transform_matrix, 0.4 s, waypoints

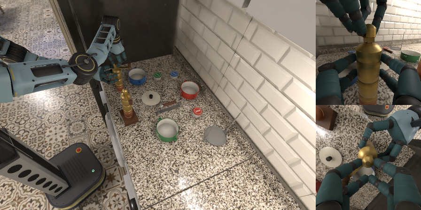R 576 -52 207, 0 0 -100, -17 99 0, 19, tips 18 -18 130, 19 17 130, -19 6 127, -19 -6 127. L 554 -52 133, 72 -69 1, -69 -72 0, 40, tips 18 28 130, 19 -28 130, -19 -28 131, -19 28 131. Base. Camera 192 -730 813, 45 41 -79, 72 -69 5
right matrix: -0.985 -0.171 0.001 0.576 -0.171 0.985 0.002 -0.052 -0.001 0.002 -1.000 0.207; gripper: 0.019; thumb: 0.018 -0.018 0.130; index: 0.019 0.017 0.130; middle: -0.019 0.006 0.127; ring: -0.019 -0.006 0.127
left matrix: -0.003 -0.692 0.722 0.554 0.006 -0.722 -0.692 -0.052 1.000 0.002 0.007 0.133; gripper: 0.040; thumb: 0.018 0.028 0.130; index: 0.019 -0.028 0.130; middle: -0.019 -0.028 0.131; ring: -0.019 0.028 0.131
base: 0.000 0.000 0.000

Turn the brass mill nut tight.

right matrix: -0.974 0.228 0.001 0.577 0.228 0.974 0.001 -0.059 -0.001 0.001 -1.000 0.207; gripper: 0.006; thumb: 0.018 -0.019 0.130; index: 0.019 0.018 0.130; middle: -0.019 0.007 0.127; ring: -0.019 -0.007 0.127
left matrix: 0.002 -0.691 0.723 0.554 0.002 -0.723 -0.691 -0.052 1.000 0.003 0.001 0.128; gripper: 0.025; thumb: 0.018 0.004 0.123; index: 0.020 0.011 0.112; middle: -0.018 0.011 0.111; ring: -0.018 -0.011 0.113
